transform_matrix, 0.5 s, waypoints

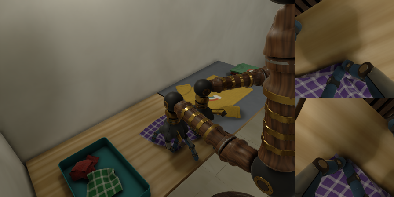R 402 -10 23, 0 0 -100, 14 99 0, 0, tips 0 -11 181, 116 0 177, 0 7 181, -116 0 177. L 413 168 33, 0 0 -100, -31 95 0, 0, tips 0 7 180, 116 0 177, 1 -11 180, -116 0 177. Base. Camera -43 625 778, 67 -48 -57, -63 -78 -8
right matrix: -0.991 0.137 -0.002 0.402 0.137 0.991 -0.002 -0.010 0.001 -0.002 -1.000 0.023; gripper: 0.000; thumb: 0.000 -0.011 0.181; index: 0.116 0.000 0.177; middle: 0.000 0.007 0.181; ring: -0.116 0.000 0.177
left matrix: -0.950 -0.312 0.003 0.413 -0.312 0.950 -0.001 0.168 -0.003 -0.002 -1.000 0.033; gripper: 0.000; thumb: 0.000 0.007 0.180; index: 0.116 0.000 0.177; middle: 0.001 -0.011 0.180; ring: -0.116 0.000 0.177
base: 0.000 0.000 0.000

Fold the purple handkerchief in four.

right matrix: -0.991 0.137 0.002 0.401 0.137 0.991 -0.002 -0.018 -0.002 -0.002 -1.000 0.022; gripper: 0.045; thumb: 0.000 -0.032 0.179; index: 0.145 0.000 0.159; middle: 0.000 0.033 0.178; ring: -0.144 0.000 0.160
left matrix: -0.950 -0.312 0.003 0.409 -0.312 0.950 0.000 0.173 -0.003 -0.001 -1.000 0.033; thumb: 0.000 -0.027 0.154; middle: 0.000 0.035 0.140; ring: -0.115 0.000 0.177
